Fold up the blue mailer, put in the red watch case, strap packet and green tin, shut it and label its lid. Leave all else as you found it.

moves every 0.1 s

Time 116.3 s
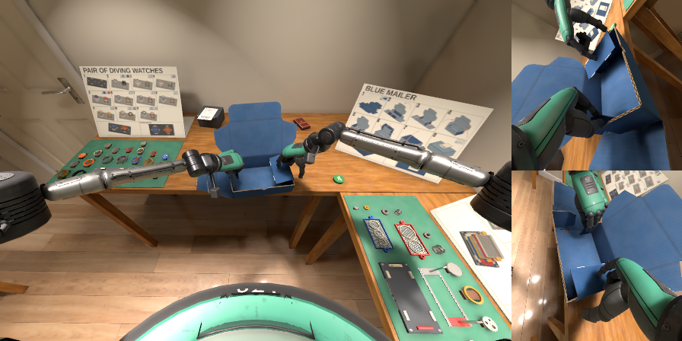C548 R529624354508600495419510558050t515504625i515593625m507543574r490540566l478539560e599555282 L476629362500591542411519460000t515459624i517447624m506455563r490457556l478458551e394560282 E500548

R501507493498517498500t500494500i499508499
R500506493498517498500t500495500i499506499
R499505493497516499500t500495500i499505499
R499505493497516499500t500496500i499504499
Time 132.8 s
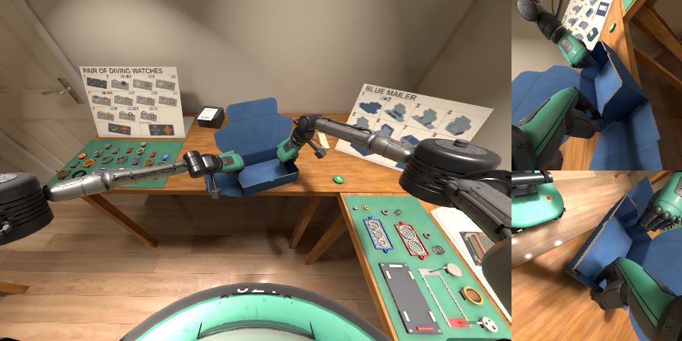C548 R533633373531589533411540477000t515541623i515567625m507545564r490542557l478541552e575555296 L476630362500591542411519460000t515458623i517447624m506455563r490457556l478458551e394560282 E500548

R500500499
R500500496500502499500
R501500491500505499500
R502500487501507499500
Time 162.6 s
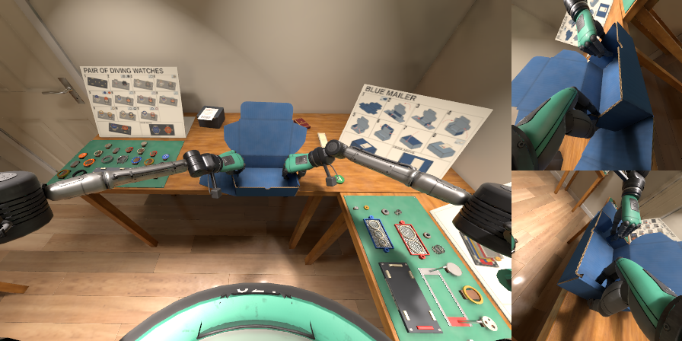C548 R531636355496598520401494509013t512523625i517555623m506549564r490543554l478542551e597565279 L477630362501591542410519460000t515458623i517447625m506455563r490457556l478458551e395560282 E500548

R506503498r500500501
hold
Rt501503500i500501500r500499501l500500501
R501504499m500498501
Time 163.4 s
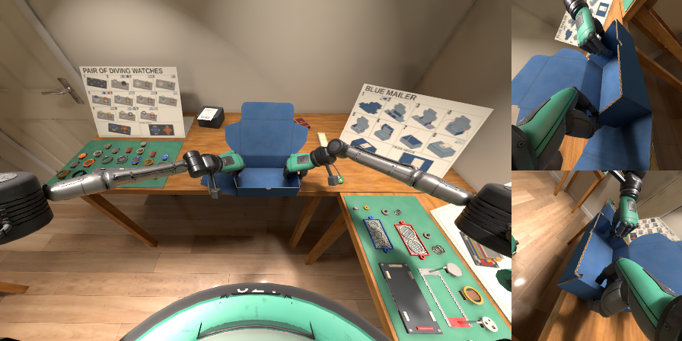C548 R531636355497598518401495509014t512523625i516557623m506548565r490543555l477542552e597564278 L476630362501591542410519460000t514459624i517447624m506455563r490457556l478458551e394560282 E500548

R495501498500500486500t503504499
R494499498500500484500t502504500
R494497499500500483500 Li505523488
R494496499501500483500i501500500m500501499r500500499
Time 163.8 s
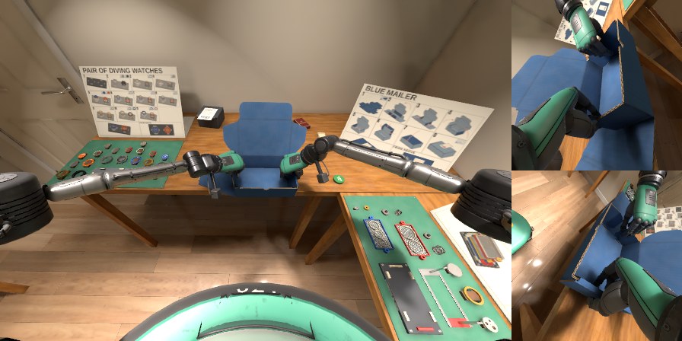C548 R530636354519597518402517509011t514526625i516558623m506546566r490542556l477542552e594560282 L476630362500591542411519460000t515459624i517447624m506455563r490457556l478458551e394560282 E500548

R494496500501500483500
R495497499501500483500e486488516
R495498499501500486500t500500499i500498499
R498499500500500492500
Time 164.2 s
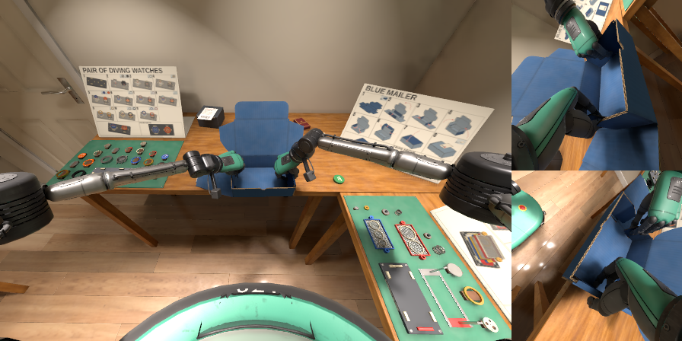C548 R529634354538590520408537510012t514526624i517558623m506547565r490542555l477542552e590556288 L476630362500591542411519460000t516459624i517447624m506455563r490457556l478458551e395560282 E500548

Rt499499500
R501499500t501503500i498507502m500496510r500498509l502497508
Rt502511498i500499500m500496508l502497506
Rt503521494i502487495m500498503r500499505l501499503
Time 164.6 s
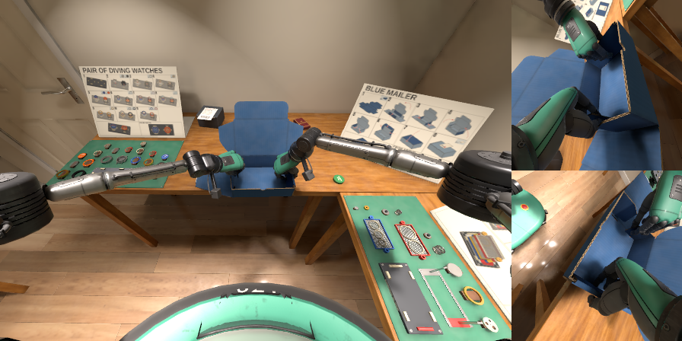C548 R529634354539590519408538510006t515532623i516561624m506543572r490540563l479539558e588556289 L476630362500591542411519460000t517459624i517447624m506455563r490457556l478458551e394560282 E500548

Rt503526490i505473488m500500497r500501498l501500497
Rt501520492i504476488r500500497
R500501500t501520492i504477489m500500497r500500497l501501498
Rm500500497r500501497l500500498
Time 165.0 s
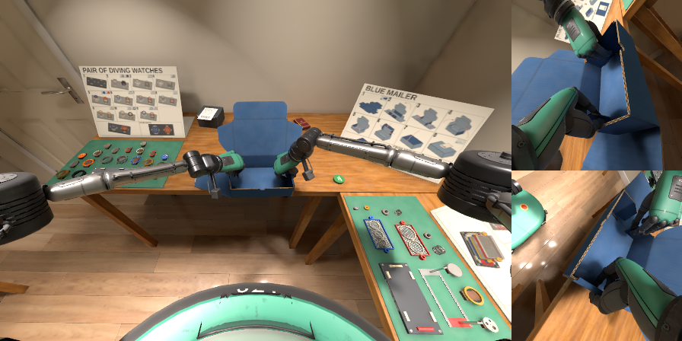C548 R529634354539590519408538510000t516536622i518556623m506544568r490541560l479540555e589556289 L476630362500591542411519459000t517459624i517447624m506455563r490457556l478458551e394560282 E500548

Rt501521492m500500497r500501497l500500498
Ri503477489m500500497l500500498
R500501499
Rm500501498r500501498l500501498
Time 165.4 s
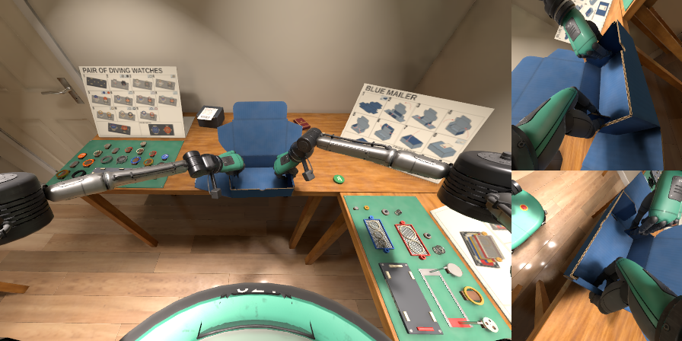C548 R529634354538590519408537510000t516536622i517556623m507544565r490541557l479540553e589556289 L476630362500591542411519459000t517459624i517447624m506455563r490457556l478458551e394560282 E500548

hold
Lt510470484
hold
R501501500
hold
R500501500
hold
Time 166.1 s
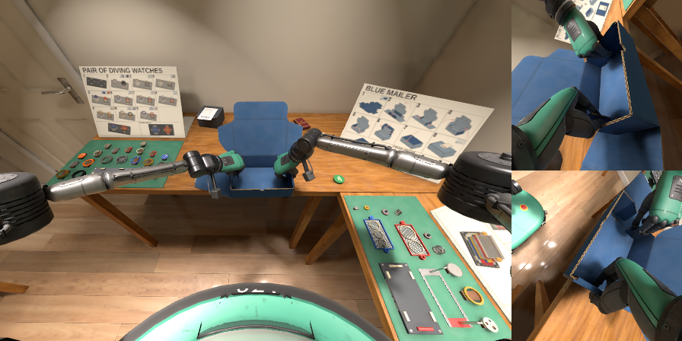C548 R529635354538590520408537509000t515536622i517556623m507545564r490542556l478541551e589556289 L476630362500591542411519460000t517459624i517447624m506455563r490457556l478458551e394560282 E500548

Rt501521492i505476488m500501499r499501500l500501500
hold
hold
R501500500501499498500t500511497i502488495 L500500499t509471485
R501500500501498497500t500501500i500501500m500499501l500499500
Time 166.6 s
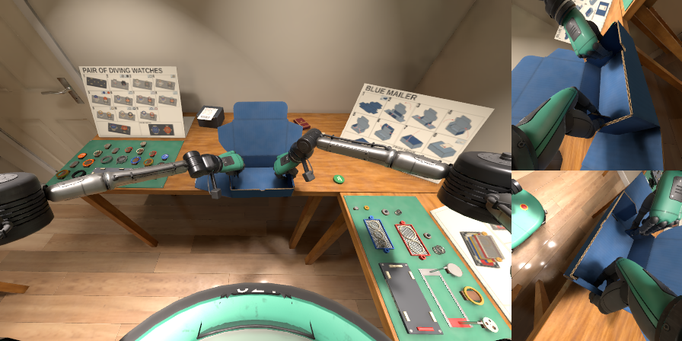C548 R529635354538590520408537509000t515535623i516556623m507546563r490543556l478542551e589556288 L476631362500591542411519460000t517459624i517447624m506455563r490457556l478458551e395560282 E500548

R501500500501497497500t500499500r501500500 L500500499
R500499500500497498500t500499500i500501500 L500500499
R501497500500498499500t500499500i500501500 L500501499
R501495500500499501500 L500501499
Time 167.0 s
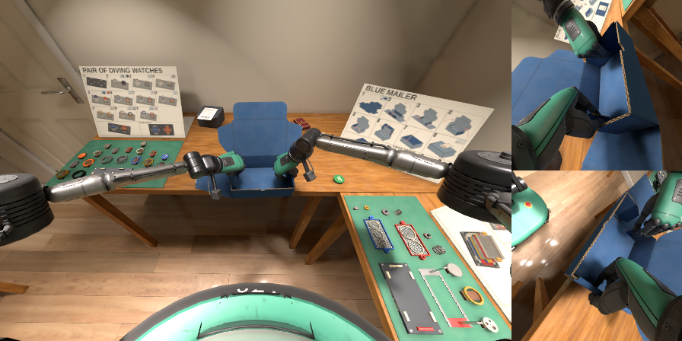C548 R530634354539589522408539506003t515533623i516559624m507545564r491543556l478541551e589556289 L476631361500591542411519460000t516459624i517447624m506455563r490457556l478458551e395561281 E500548

R502494500 L500501499
R502494500500500502500t500500499i500499499 L500502499
Ri500498499 L499501499
Ri500497499
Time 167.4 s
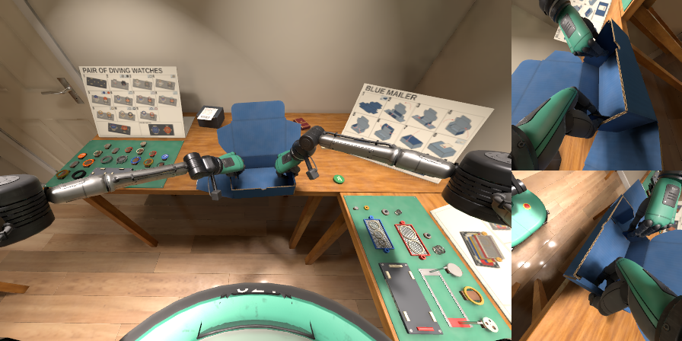C548 R530632355537590522407537506005t515533623i516560623m507545564r491543556l478541551e590555288 L476632361501591542411519460000t516459624i517447624m506455563r490457556l478458551e395561281 E500548

hold
Rt500498502i499506502m500499510r499497510l501498508
Rt500500502
hold
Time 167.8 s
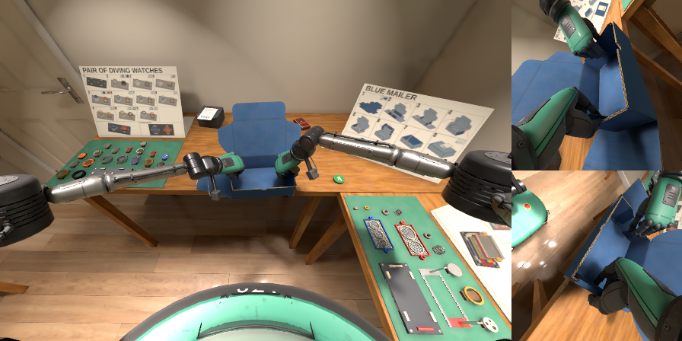C548 R530633354537590522407537506009t515531624i515567626m507543573r490540565l478539558e590555288 L476632361500591542411519460000t516459624i517447624m506455563r490457556l478458551e394561281 E500548

Rt500504500
Rt500505500i500499500
Rt501510497i502488497r500501499
Rt502519493i504476492m500500497r500500497l501501498
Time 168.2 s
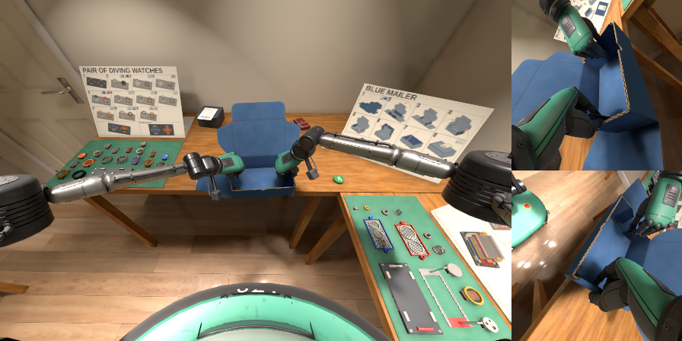C548 R530633354537590522407537506001t515537623i516563625m507543574r490540565l478539559e590555288 L476632361500591542411519459000t517459624i517447624m506455563r490457556l478458551e394561281 E500548

Rt503526488i506468487 Lt508471485i505524488
Rt503524489i504477490m500500497r500500497l501501497
Rt503525488i504478490m500500497r500500497
Rm500500497l500500498
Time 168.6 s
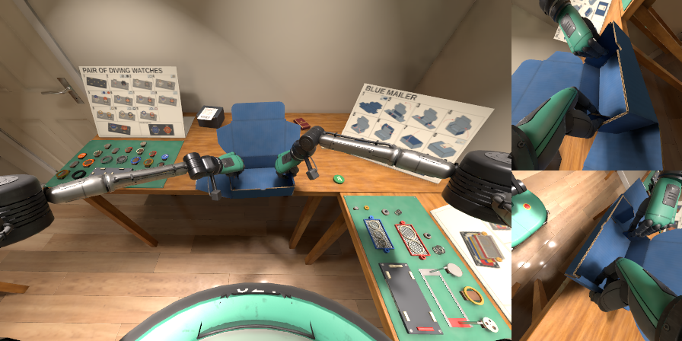C548 R530633354537590522407537505000t516539623i518558624m507544570r490540561l479540556e590555288 L476632361500591542411519459000t516458623i517447625m506455563r490457556l478458551e394561281 E500548

Rm500500497r500500497l500500498
Rm500500497l500500498
Rm500500497r500501497l500501498
hold
R501500500m500500497r500501498l500501498
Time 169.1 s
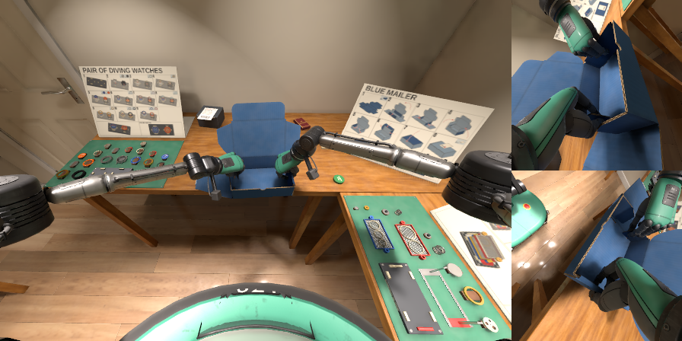C548 R530633354537590522407537506000t517539623i518559624m507546567r490541558l478541553e590555288 L476632361500591542411519459000t516458623i517447625m506455563r490457556l478458551e394561281 E500548

hold
hold
Rm500500498r500501499l500501499
hold
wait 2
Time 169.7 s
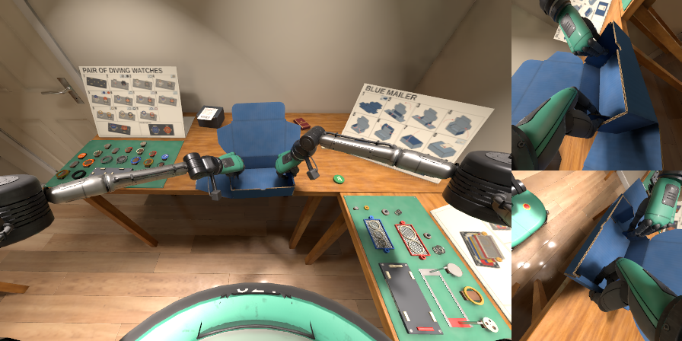C548 R530633355537590522407536506000t517539623i518559624m507546564r490542556l478542551e590555288 L476632361500591542411519459000t516459624i517447625m506455563r490457556l478458551e394561281 E500548

hold
L500498499
L500498498
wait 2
L500499500
Rt503525488m500499499r500501500
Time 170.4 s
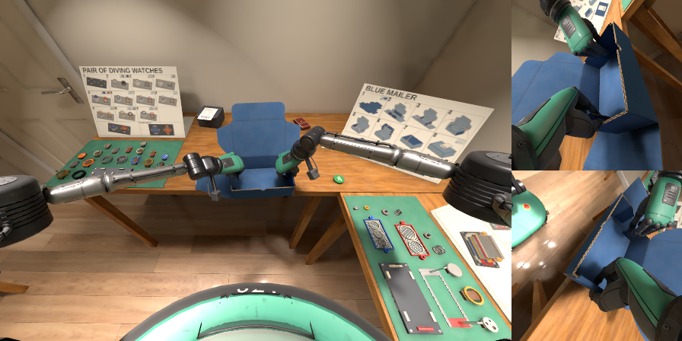C548 R530633355537590522407536506000t517539623i518559624m507546564r490542556l478542551e590555288 L476631360500591542411519459000t516458624i516447625m506455563r490457556l478458551e394561281 E500548

R501501500500500502500 Lt507471485i505525487
R501503500500499506500
R502505500499499509500
R502506500499498511500
